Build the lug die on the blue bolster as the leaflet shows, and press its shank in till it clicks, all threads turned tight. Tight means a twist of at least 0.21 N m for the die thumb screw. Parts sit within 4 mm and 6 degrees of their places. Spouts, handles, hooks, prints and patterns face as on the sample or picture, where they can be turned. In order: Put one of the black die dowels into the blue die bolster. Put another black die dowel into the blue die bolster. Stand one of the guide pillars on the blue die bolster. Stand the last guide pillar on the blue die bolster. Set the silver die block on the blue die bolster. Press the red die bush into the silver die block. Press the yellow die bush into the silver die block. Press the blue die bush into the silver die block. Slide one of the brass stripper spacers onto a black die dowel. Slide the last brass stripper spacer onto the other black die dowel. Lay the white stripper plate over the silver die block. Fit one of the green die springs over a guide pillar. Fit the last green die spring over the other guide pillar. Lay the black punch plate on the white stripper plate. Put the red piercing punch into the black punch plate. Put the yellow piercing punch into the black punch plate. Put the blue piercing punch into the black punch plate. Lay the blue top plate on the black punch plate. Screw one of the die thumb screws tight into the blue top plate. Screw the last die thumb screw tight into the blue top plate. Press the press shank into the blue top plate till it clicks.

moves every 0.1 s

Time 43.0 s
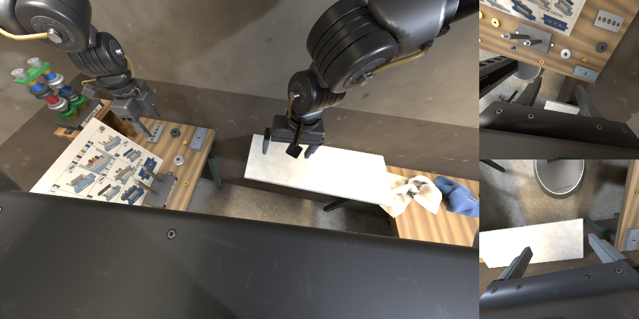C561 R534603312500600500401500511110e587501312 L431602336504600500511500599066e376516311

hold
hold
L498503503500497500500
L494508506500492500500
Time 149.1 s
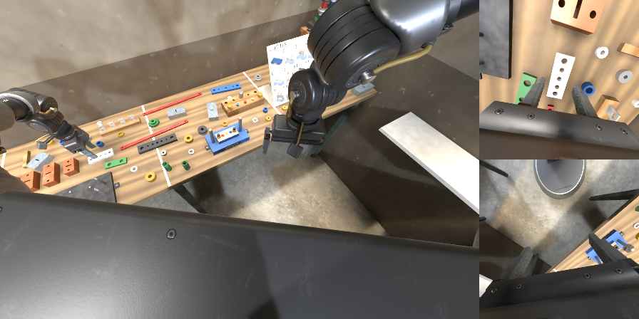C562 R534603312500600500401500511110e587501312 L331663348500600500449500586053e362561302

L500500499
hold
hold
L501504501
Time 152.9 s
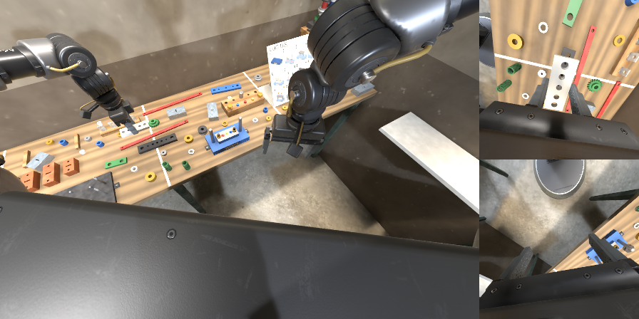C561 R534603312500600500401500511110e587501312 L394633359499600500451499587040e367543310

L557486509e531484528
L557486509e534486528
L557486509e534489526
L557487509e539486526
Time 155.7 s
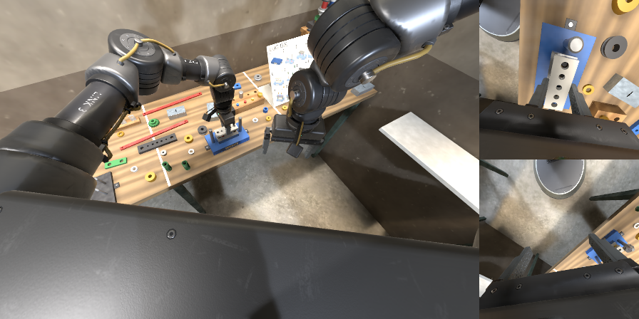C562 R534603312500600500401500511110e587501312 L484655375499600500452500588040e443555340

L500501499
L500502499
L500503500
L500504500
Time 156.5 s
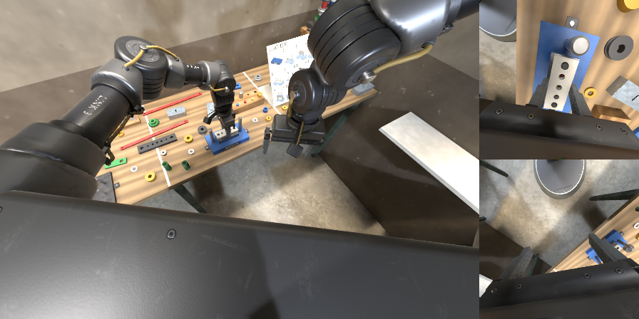C562 R534603312500600500401500511110e587501312 L484659375499600500452500588040e444558340

hold
hold
L500500500500500500512
L500501500
hold
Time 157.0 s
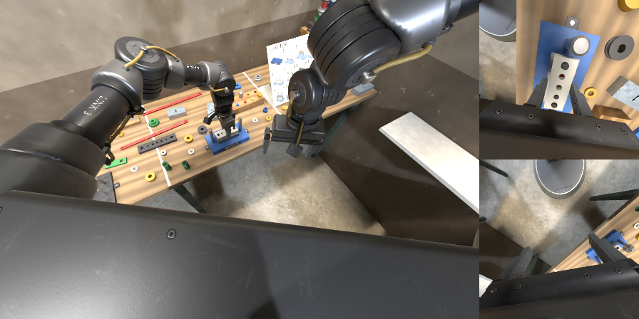C561 R534603312500600500401500511110e587501312 L484659375500600500452500588051e444558340

hold
hold
L500496500
L500490500
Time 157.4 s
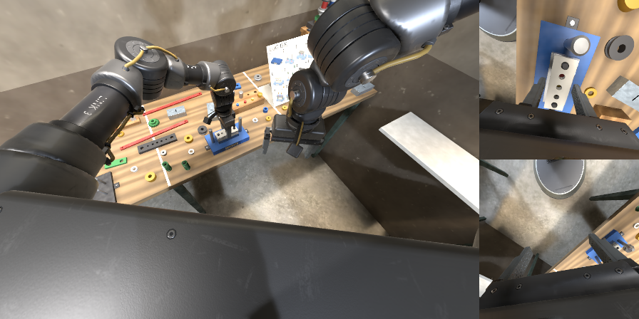C561 R534603312500600500401500511110e587501312 L484658375500600500452500588052e444558340

L498479499
L496468497
L486462491
L474463483
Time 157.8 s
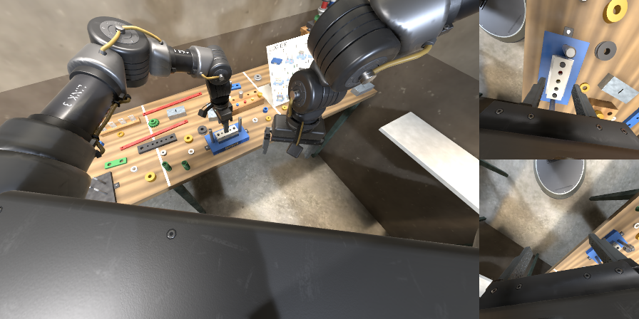C561 R534603312500600500401500511110e587501312 L481647373500600501452499588052e437550341

L462472476e451473497
L455486472e446483494
L451499469e444493491
L450506469
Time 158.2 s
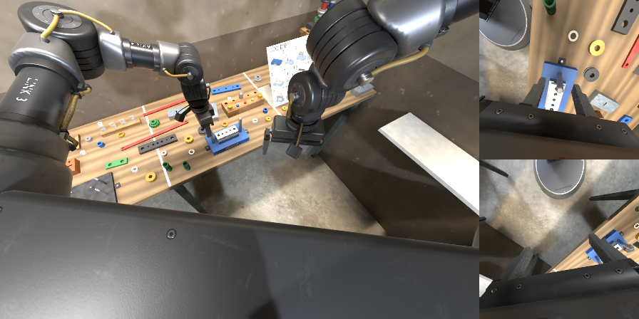C561 R534604312500600500401500511110e587502312 L462642361500600501452499588052e416543338

L451509469
L451509469499500500500
L451509469
L451509469
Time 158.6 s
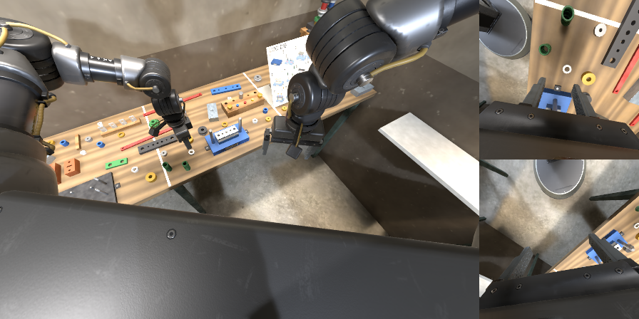C561 R534604312500600500401500511110e587502312 L441645348500600500452500588052e395545331

L451509469e453503473
L451509469e455503470
L456509472e459503470
L461509476
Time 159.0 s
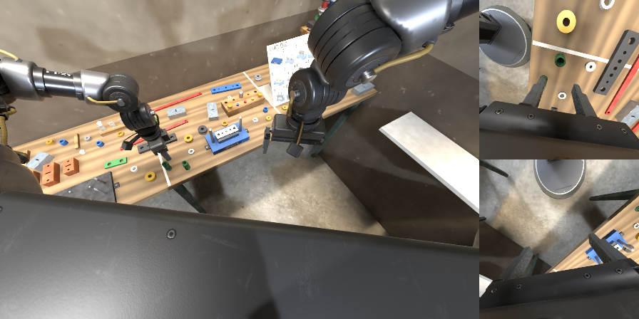C561 R534602312500600500401500511110e587501312 L423648336500600500452500588052e376546319

L472510483
L483511489
L493508496
L498504499
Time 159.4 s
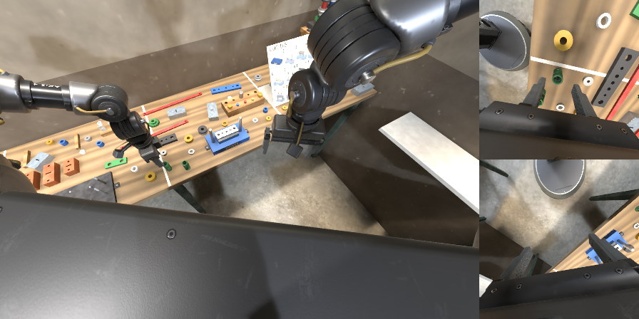C561 R534603312500600500401500511110e587501312 L416652332500600500452500588052e369549312

hold
hold
hold
L502506500500500500490
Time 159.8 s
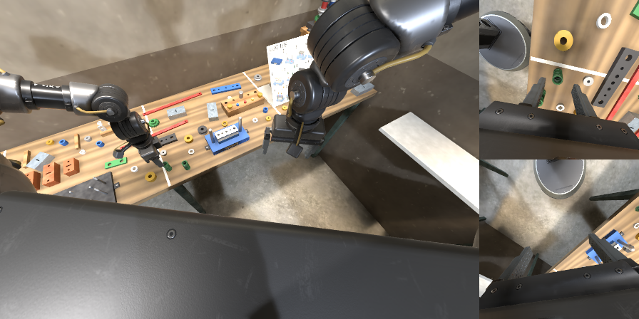C561 R534603312500600500401500511110e587501312 L416652332500600500452500588052e369549313

L503513500
L504522500
L503527500
L502524500
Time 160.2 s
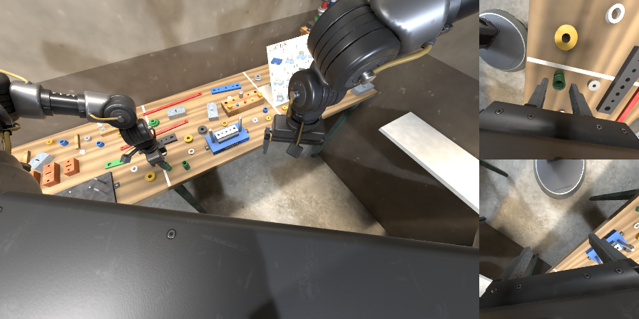C561 R534603312500600500401500511110e587501312 L417660332500600500452500588042e372554314

L501518500
L500509500
hold
hold
L500500500500500500460
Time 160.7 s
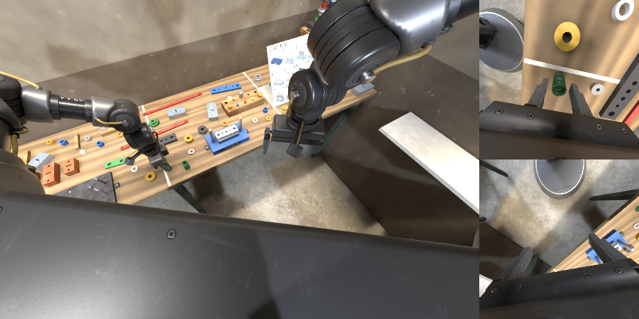C561 R534603312500600500401500511110e587501312 L418665332500600500452500588042e373557315

L500500500500500500460
L500500499500500500460
hold
L500499500
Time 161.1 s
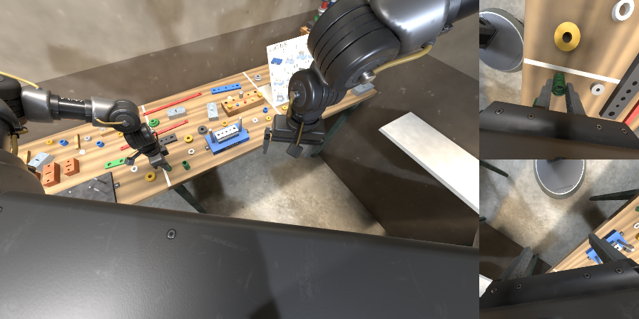C561 R534603312500600500401500511110e587501312 L418665332500600500452500588025e373557315

L501494500
L501486501e500489501
L503475502
L506466504
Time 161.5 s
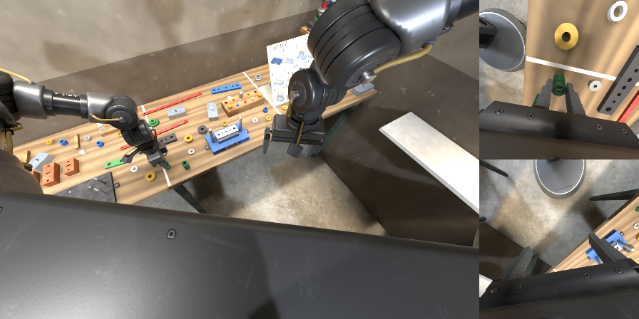C561 R534603312500600500401500511110e587501312 L418659332500600500452500588025e372553315

L514459508
L522456514
L532460521e525474520
L539468526e533476525
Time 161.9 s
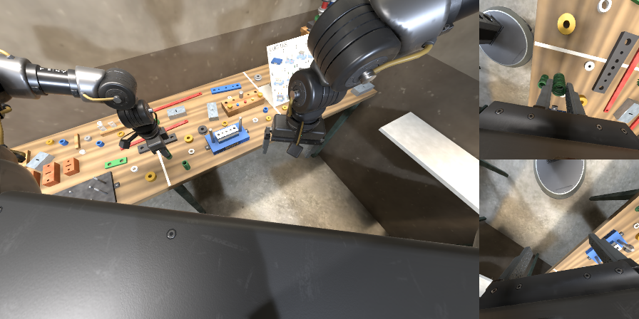C561 R534602312500600500401500511110e587501312 L426642338500600500452500588025e377543319

L543476529e541482527
L545480530
L546483530
L546483530
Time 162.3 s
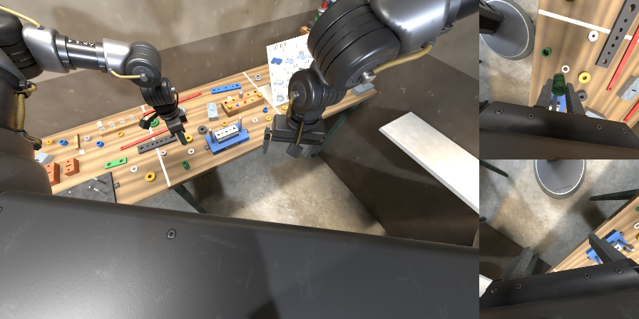C562 R534603312500600500401500511110e587501312 L442634348500600500452500588025e394537330

L545484530
L544486530
L540493527
L533501521e538501510
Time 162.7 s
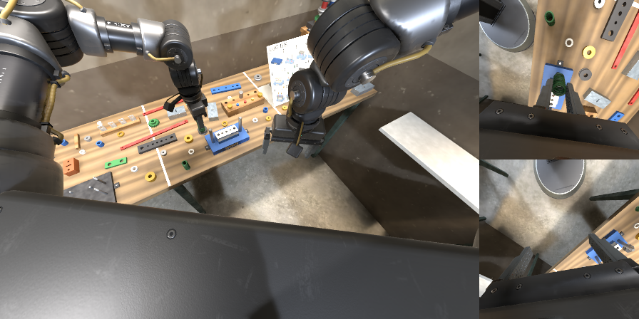C561 R534603312500600500401500511110e587501312 L462628362500600499452500588025e413535337

L520508513e524504506
L508511506e511506503
L501509501
hold
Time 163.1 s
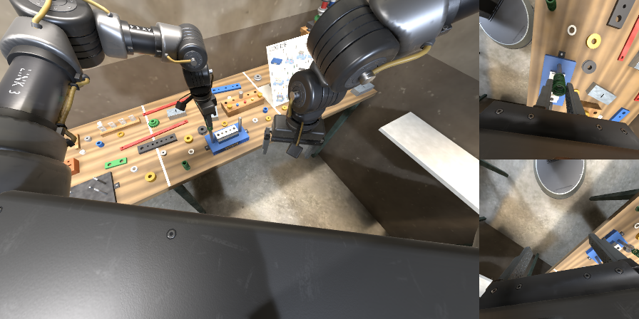C561 R534603312500600500401500511110e587501312 L467632366500600500452500588025e420537339

hold
hold
hold
L500500500
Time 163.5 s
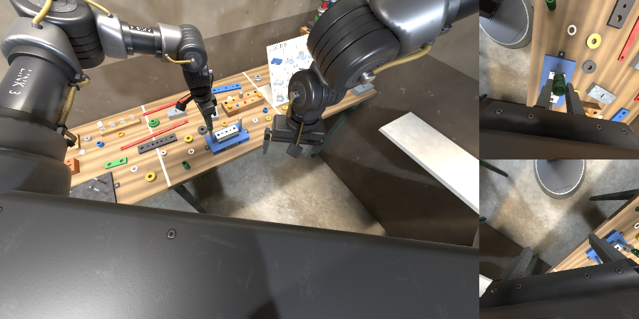C561 R534603312500600500401500511110e587501312 L467632366500600500452500588025e419537339

L499501500
L499503499
L500504499
L500505500
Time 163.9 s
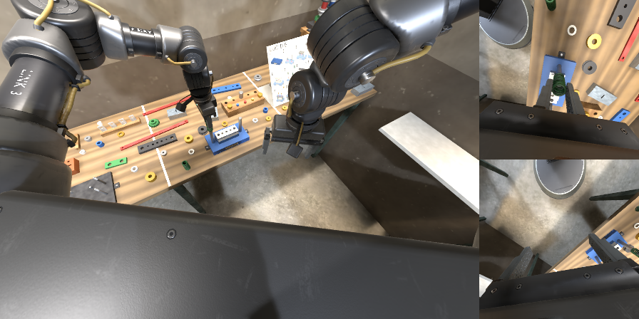C561 R534603312500600500401500511110e587501312 L467633366500600500452500588025e420538339

L500506500
L500509500
L500513500
L500519500
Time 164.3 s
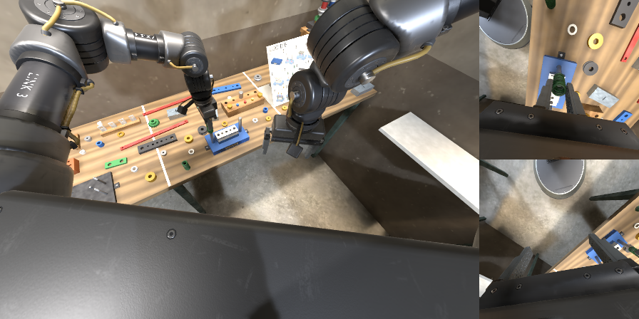C561 R534603312500600500401500511110e587501312 L467637366500600500452500588025e420541339

L501524500
L501528499
L500529499
L500528500
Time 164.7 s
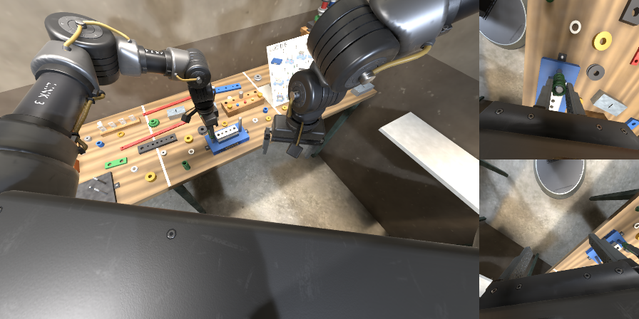C561 R534603312500600500401500511110e587501312 L467648366500600500452500588025e422549340

L500524500
L500518500
L500512500e503506500
L500507500e502503500
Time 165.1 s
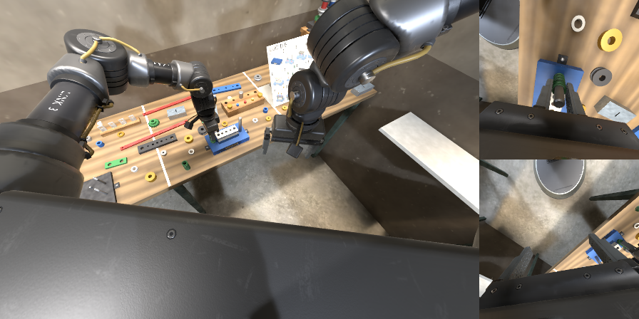C561 R534603312500600500401500511110e587501312 L467656366500600500452500588025e423554340

L500504500e501502500
hold
hold
hold
L500501499500500500517
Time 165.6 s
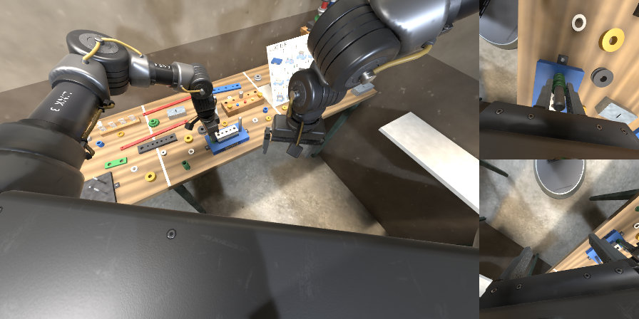C561 R534603312500600500401500511110e587501312 L467657366500600500452500588025e423554340

hold
hold
hold
L500498500
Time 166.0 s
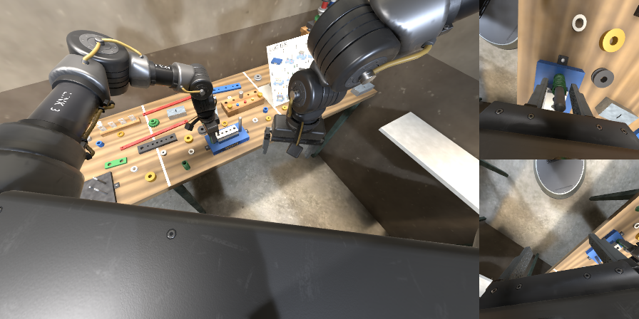C561 R534603312500600500401500511110e587501312 L467658366500600500452500588042e423555340

L500494500
L500488500
L500479500
L499470499
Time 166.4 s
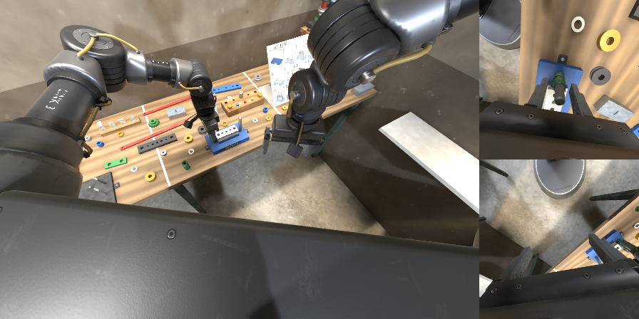C561 R534603312500600500401500511110e587501312 L467653366500600500452500588042e422552340

L495463495e489471498
L490463489e482472496
L479479477e470485493
L470499467e464496491
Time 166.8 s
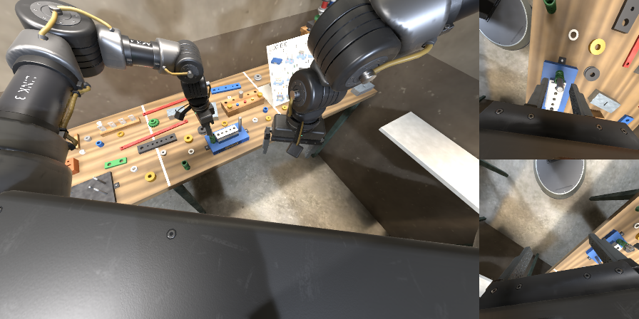C561 R534602312500600500401500511110e586501312 L463639361500600501452499588042e414542338

L465513462e461505489
L465517463
L466519463
L469516465
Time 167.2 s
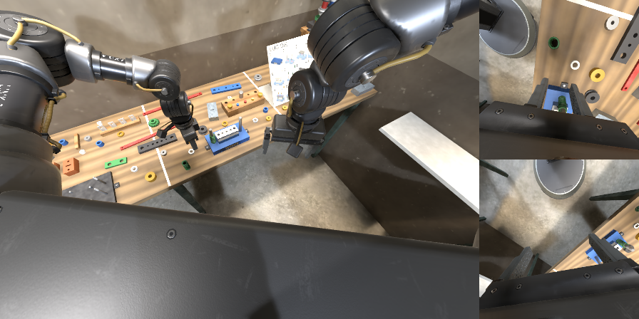C562 R534603312500600500401500511110e587501312 L449646346500600500452500588042e399545333

L472515468
L477512474
L483509482
L489507488
